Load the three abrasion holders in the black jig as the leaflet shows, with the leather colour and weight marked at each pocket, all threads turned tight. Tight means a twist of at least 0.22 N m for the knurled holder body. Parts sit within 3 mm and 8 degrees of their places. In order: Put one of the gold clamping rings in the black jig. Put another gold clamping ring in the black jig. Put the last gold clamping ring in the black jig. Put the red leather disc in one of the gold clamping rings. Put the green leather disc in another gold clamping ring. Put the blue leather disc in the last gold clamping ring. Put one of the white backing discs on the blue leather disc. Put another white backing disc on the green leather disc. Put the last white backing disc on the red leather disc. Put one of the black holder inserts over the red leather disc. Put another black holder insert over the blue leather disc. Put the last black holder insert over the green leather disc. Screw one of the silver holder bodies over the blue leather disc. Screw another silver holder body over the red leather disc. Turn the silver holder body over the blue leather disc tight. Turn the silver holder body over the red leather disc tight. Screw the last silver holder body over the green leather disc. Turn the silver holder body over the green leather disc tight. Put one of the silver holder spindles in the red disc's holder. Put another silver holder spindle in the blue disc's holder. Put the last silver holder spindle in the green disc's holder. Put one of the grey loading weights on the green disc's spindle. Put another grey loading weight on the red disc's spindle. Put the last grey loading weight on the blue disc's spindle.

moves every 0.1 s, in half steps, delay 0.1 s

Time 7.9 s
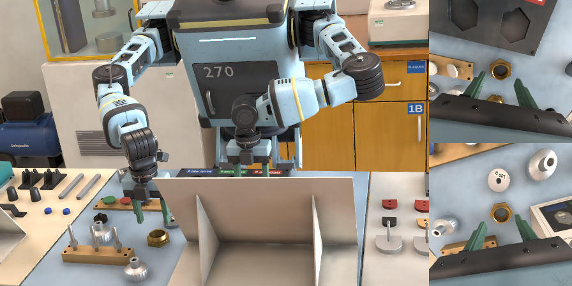C523 R440698599501600501597500474062e415627670 L505697630500600500597500474062e580628632

L500528500
L500536500
L500538500
L500534500
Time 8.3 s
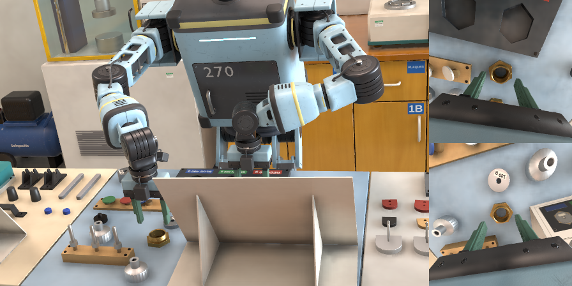C523 R440698599501600501597500474062e415627670 L505703630500600500597499474062e580632632

L501526501
L501514499
hold
hold
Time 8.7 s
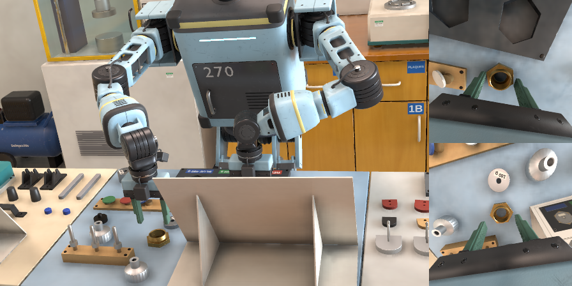C523 R440698599501600501597500474062e415627670 L505708630500600500597499474062e579634633

L500500500500500500460
L500500500500500500460
L500500500500500500460
L500500500500500500460
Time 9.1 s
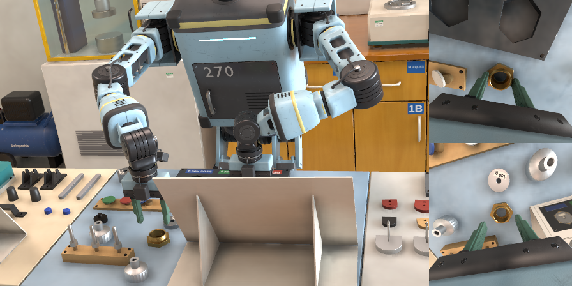C523 R440698599501600501597500474062e415627670 L505708630500600500597499474045e579634633

L500500500500500500490
L500500500500500500490
L500500500500500500490
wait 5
L501480504
L504462513500504500500
L512458538500514500500
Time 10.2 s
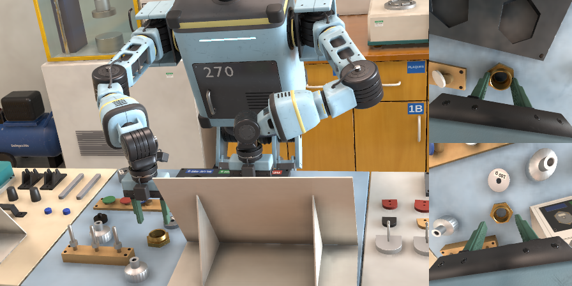C523 R440698599501600501597500474062e415627670 L505705631500600500597500474045e580632633

L520464570500524500500
L529474587500530500500e521484502
L530484588500532500500e517488503
L523492572501526499500
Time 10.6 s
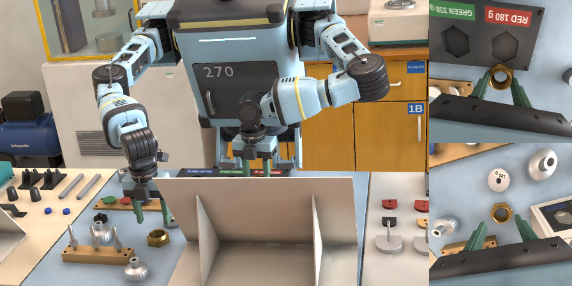C523 R440698599501600501597500474062e415627670 L510699646500600499590500456045e585629633

L516494551501518499500
L507498527501510499500
L503500509
hold
